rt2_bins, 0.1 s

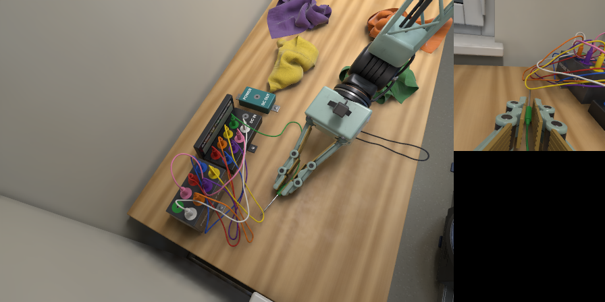R 877 333 32, 25 88 -41, 96 -27 1, 10. Base. Camera 825 552 615, 34 -36 -87, -87 -47 -14

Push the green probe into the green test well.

0 125 119 130 128 129 128 255 128 128 128
